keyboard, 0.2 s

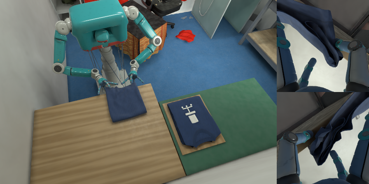R -244 1121 675, 66 4 -75, 21 -97 13, 53, tips 0 -35 123, 97 0 108, 0 32 123, -96 0 108. L -52 1122 731, -8 3 -100, 22 97 1, 51, tips 0 34 123, 94 0 111, 0 -30 123, -96 0 108. Base. Camera 1132, 0 86 50, 100 0 0

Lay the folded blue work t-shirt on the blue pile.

R> r2 i1 x9 thumb 0 3 0 index -1 0 0 ring -1 0 0 L> r2 x13 thumb 0 -6 1 index -1 0 1 middle 0 -1 1 ring 1 0 1
